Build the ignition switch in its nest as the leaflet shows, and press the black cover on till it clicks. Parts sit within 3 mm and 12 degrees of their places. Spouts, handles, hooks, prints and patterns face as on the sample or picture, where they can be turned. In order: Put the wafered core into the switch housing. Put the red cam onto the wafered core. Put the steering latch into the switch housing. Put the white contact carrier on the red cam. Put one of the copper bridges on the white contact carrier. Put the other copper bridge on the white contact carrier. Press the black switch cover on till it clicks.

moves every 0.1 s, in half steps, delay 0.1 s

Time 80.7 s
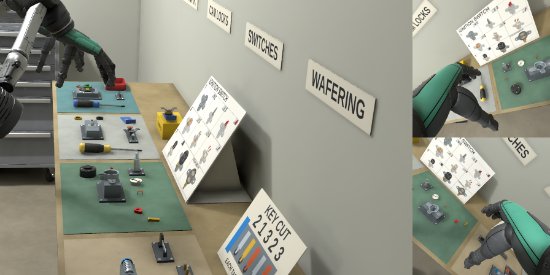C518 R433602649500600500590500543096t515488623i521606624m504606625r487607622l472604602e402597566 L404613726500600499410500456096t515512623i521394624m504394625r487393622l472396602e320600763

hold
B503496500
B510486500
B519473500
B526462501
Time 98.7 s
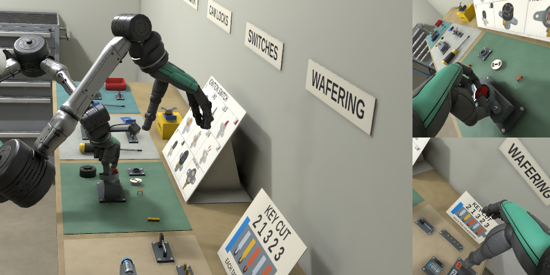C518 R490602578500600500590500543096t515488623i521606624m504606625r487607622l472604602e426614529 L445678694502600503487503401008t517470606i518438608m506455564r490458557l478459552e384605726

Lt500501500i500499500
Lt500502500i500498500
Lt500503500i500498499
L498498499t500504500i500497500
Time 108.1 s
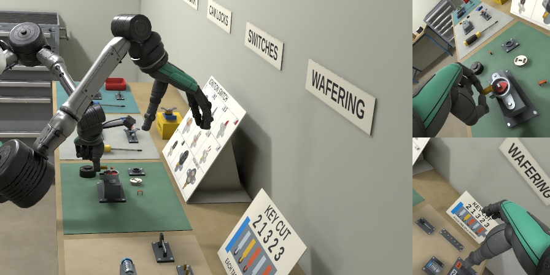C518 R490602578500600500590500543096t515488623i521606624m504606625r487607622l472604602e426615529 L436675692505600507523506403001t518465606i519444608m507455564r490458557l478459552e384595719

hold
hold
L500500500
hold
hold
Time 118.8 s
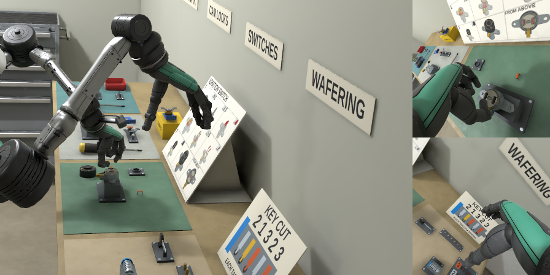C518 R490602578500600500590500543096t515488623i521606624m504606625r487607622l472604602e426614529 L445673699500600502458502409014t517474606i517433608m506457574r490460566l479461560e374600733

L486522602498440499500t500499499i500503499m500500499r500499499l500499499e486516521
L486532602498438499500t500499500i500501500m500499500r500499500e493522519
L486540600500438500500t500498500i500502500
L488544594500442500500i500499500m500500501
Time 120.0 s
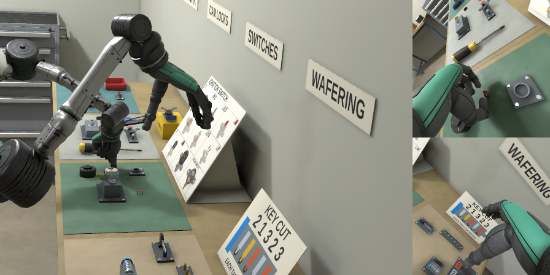C518 R490602578500600500590500543096t515488623i521606624m504606625r487607622l472604602e426614529 L440689737500600500533500406012t517472606i518434607m506457574r490459566l478461560e373611740

L500506500501500498500
L499512502
L499518502
L499516502t501497500i500502500
L500512500t501495500i501505500e507500496
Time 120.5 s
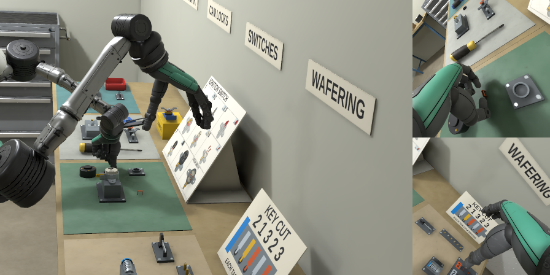C518 R490602578500600500590500543096t515488623i521606624m504606625r487607622l472604602e426614529 L440691737500600500534500406012t517472606i518434607m506457574r490459566l478461560e373612740

L500508500i500505500
Li500505500
Li500505500
Lt500499500i501505500
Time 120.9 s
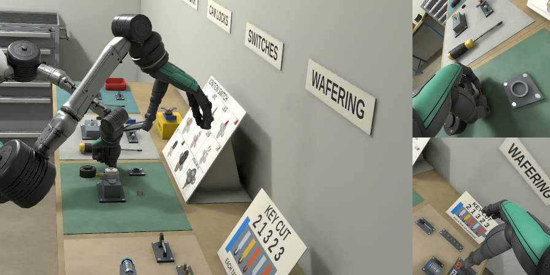C518 R490602578500600500590500543096t515488623i521606624m504606625r487607622l472604602e426615529 L440693737500600500533500406005t518467606i518439608m506457574r490459566l478461560e374612740

Lt500501500i500501500
Lt500500499i500501499m500500499r500500499l501499499
Lt500497498i500502498m500500497r500500497l501500497
hold
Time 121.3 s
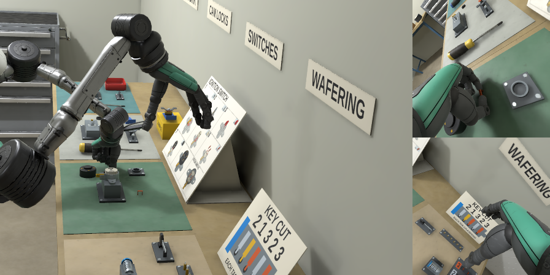C518 R490602578500600500590500543096t515488623i521606624m504606625r487607622l472604602e426615529 L440693737501600500533500406004t518468606i518441608m506457574r490459566l479461560e373612740

L500498500t501496499i501504499m500500497r500500497l501500497
L500490500t500497499m500500497r500500497l501500497
L501480498m500500497
L500462494500506500500i500504498m500500497r500500497l500500498
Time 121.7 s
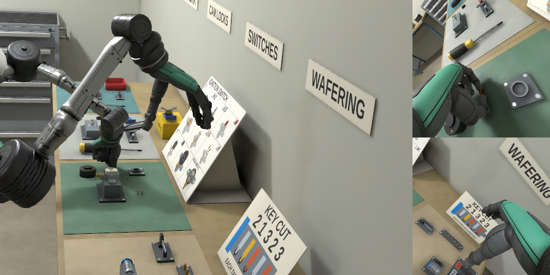C518 R490602578500600500590500543096t515488623i521606624m504606625r487607622l472604602e426615529 L440692737500600500533500406003t518467606i519442608m506457570r490459562l480461556e373612740

L499448487500514500500m500500497r500500497l500499498
L501444473502532499500
L503450459502548499500m500499498r499499498l500499499e475466501
L506454448502562501500e470464502
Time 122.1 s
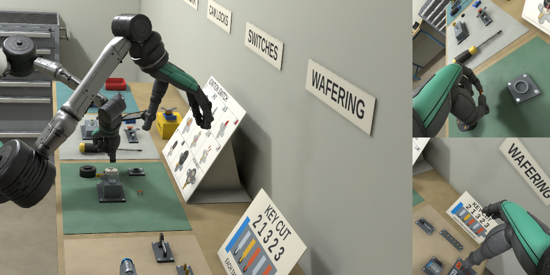C518 R490602578500600500590500543096t515488623i521606624m504606625r487607622l472604602e426615529 L440683735501600501523501403002t518466606i518442608m506457566r491460559l479460553e370608740

L508456442500568500500e469474506
L507464440500572500500m500500499r500499499l500499499e466480509
L507468440501572498500e466484509
L507472440502572499500e468488510
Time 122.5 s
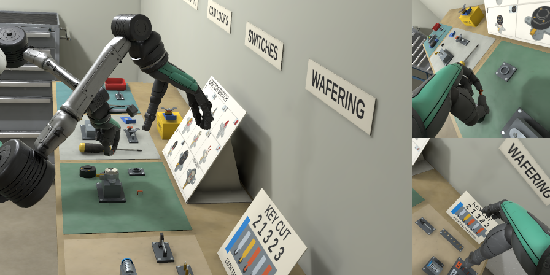C518 R490602578500600500590500543096t515488623i521606624m504606625r487607622l472604602e426614529 L442674723501600501476501403003t518466606i518442608m506456565r490459558l479459553e364602741

L509476440502572499500e470496512
L508482442502572501500e473502513
L506490441500572500500e475506514
L506498441500570500500e480508513
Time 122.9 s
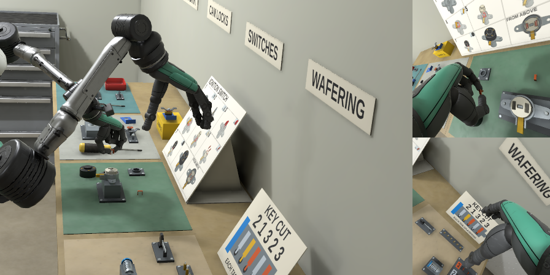C518 R490602578500600500590500543096t515488623i521606624m504606625r487607622l472604602e426615529 L443670712503600502436503423003t518466606i518442608m506456565r490458557l478459552e358601743

L508508444501566498500e488514511
L506518456501554498500e495518509
L504524470500538500500
L502524484500520500500
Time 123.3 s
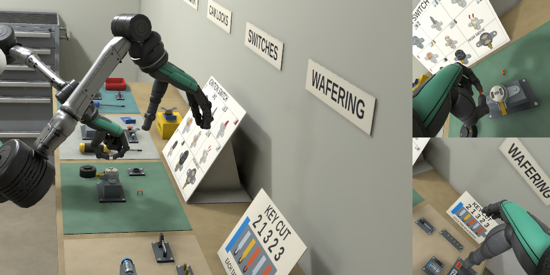C518 R490602578500600500590500543096t515488623i521606624m504606625r487607622l472604602e426614529 L445670699504600502406504466003t518466606i518442608m506456565r490458557l478459552e356603745

L500516494
L498508499
hold
L500500500
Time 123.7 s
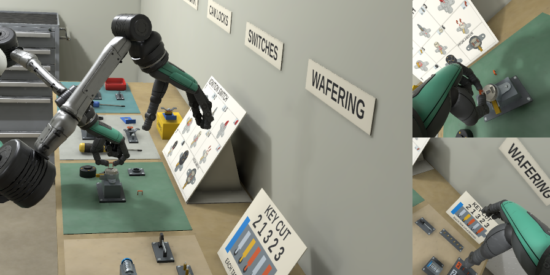C518 R490602578500600500590500543096t515488623i521606624m504606625r487607622l472604602e426615529 L445674697504600502403504475003t518466606i518442608m506456565r490458557l478459552e356605746

hold
L500500500
L499502502
L499504502498500499500
L499506502
L499506502
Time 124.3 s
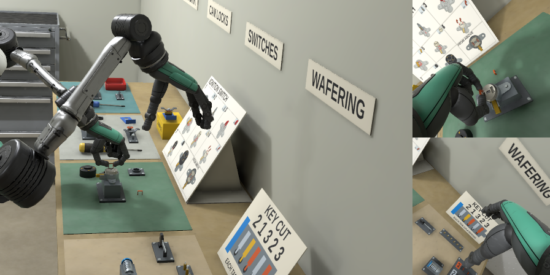C518 R490602578500600500590500543096t515488623i521606624m504606625r487607622l472604602e426615529 L445674698504600501403504475003t518466606i518442608m506456565r490458557l478459552e356605746

L500506500
L500504500
hold
hold
